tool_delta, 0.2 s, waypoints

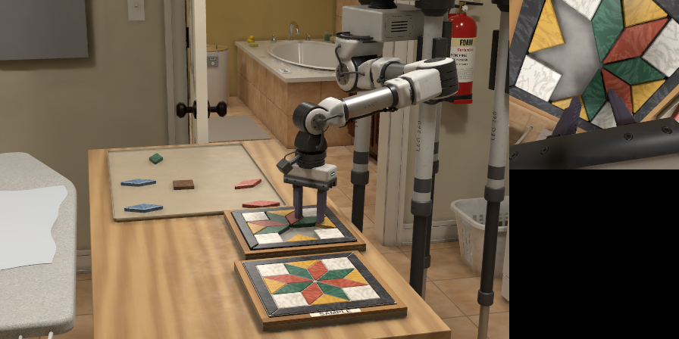R 123 619 1663, 0 100 0, -84 0 54, 45. Base. Camera 655, 0 29 96, 100 0 0

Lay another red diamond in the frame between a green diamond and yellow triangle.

R500500498500500500507
